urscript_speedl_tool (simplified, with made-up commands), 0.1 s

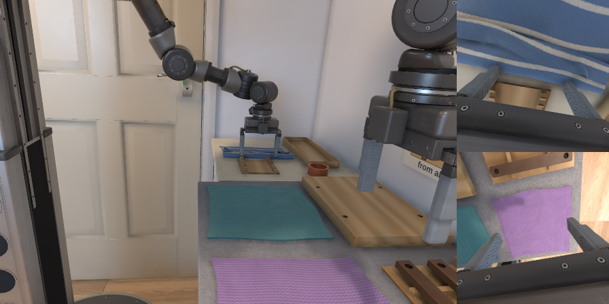R 208 155 319, 0 100 0, 15 0 -99, 110. L 123 310 989, 0 100 0, 100 0 6, 108. Base. Camera 335, 2 30 95, 100 -5 0

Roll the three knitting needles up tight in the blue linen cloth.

right: speedl(in_tool([0.000, 0.000, 0.000, 0.00, 0.00, 0.00]), a=5)
right: rq_move(0)
left: speedl(in_tool([0.019, 0.002, -0.001, 0.00, 0.00, 0.00]), a=5)
left: rq_move(4)
set_base([0.000, 0.000, 0.00])
